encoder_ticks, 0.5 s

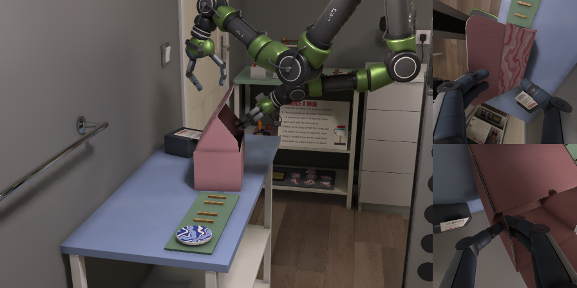R joints -13 -18 101 -31 -33 -57, 519 -100 152, 68 56 -48, -47 83 30, 0, tips 0 -9 144, 12 5 145, -12 8 146. L joints -22 28 93 -16 -100 -147, 577 23 324, -24 -7 -97, 93 27 -25, 54, tips 0 36 146, 12 -35 147, -12 -35 147. Torso joints 784. Base. Camera 29 1607 702, 30 -90 -33, -95 -31 -2
1905,1848,3198,1694,1670,1400,0,0,-9,144,12,5,145,-12,8,146,1793,2367,3109,1871,906,374,54,0,36,146,12,-35,147,-12,-35,147,784,0,0,2048

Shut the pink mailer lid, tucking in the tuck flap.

1906,1849,3196,1699,1672,1395,0,0,3,139,12,-16,132,-12,3,144,1742,2278,3169,1840,942,399,54,0,36,146,12,-34,147,-12,-35,147,784,0,0,2048
